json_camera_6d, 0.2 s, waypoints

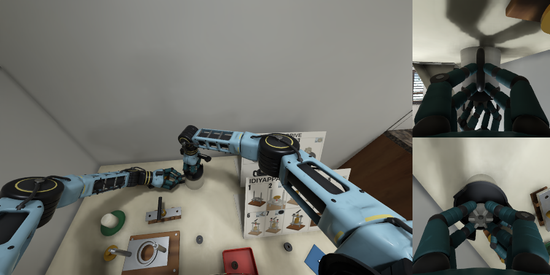R -66 150 687, 0 70 72, -35 67 -65, 11, tips 19 -14 128, 19 13 128, -19 13 128, -19 -14 128. L -150 215 722, 83 18 53, -27 -69 67, 6, tips 19 10 130, 19 -12 130, -19 -12 130, -19 11 130. Base. Head -6 46. Camera 735, 0 -70 -72
{"right": {"position": [-0.066, 0.150, 0.687], "rotation": [0.935, 0.257, -0.244, -0.354, 0.669, -0.653], "gripper": 0.011, "thumb": [0.019, -0.014, 0.128], "index": [0.019, 0.013, 0.128], "middle": [-0.019, 0.013, 0.128], "ring": [-0.019, -0.014, 0.128]}, "left": {"position": [-0.150, 0.215, 0.722], "rotation": [-0.485, 0.698, 0.527, -0.273, -0.694, 0.667], "gripper": 0.006, "thumb": [0.019, 0.010, 0.130], "index": [0.019, -0.012, 0.130], "middle": [-0.019, -0.012, 0.130], "ring": [-0.019, 0.011, 0.130]}, "base": [0.000, 0.000, 0.000], "head": [-0.101, 0.798]}

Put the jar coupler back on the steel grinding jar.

{"right": {"position": [-0.066, 0.151, 0.690], "rotation": [0.526, 0.612, -0.591, -0.850, 0.376, -0.368], "gripper": 0.000, "thumb": [0.017, 0.008, 0.117], "index": [0.021, -0.024, 0.101], "middle": [-0.017, -0.023, 0.103], "ring": [-0.017, 0.024, 0.101]}, "left": {"position": [-0.150, 0.215, 0.722], "rotation": [-0.482, 0.698, 0.530, -0.271, -0.694, 0.667], "gripper": 0.000, "thumb": [0.018, -0.017, 0.113], "index": [0.019, 0.029, 0.096], "middle": [-0.019, 0.029, 0.098], "ring": [-0.019, -0.031, 0.095]}, "base": [0.000, 0.000, 0.000], "head": [-0.101, 0.798]}
